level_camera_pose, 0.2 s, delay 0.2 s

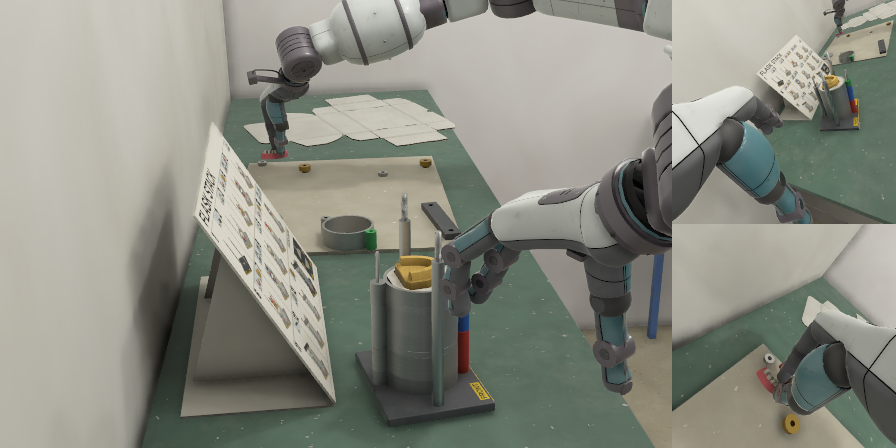R -148 551 1921, -1 100 3, -33 -3 94, 0, tips 21 45 153, 24 70 155, 9 55 82. L 155 358 669, -4 97 23, 69 19 -70, 119, tips 22 14 152, 30 -130 154, 6 -130 154. Base. Camera 620, -1 36 93, 100 4 0
R463638730499600503467497594000t500500500i500500500m500500500 L539589417496597523569519430119t500500500i500500500m500500500 B500500500

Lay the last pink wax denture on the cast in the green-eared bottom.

R463636730500600503467497594000t501504499i501495499 L539590417
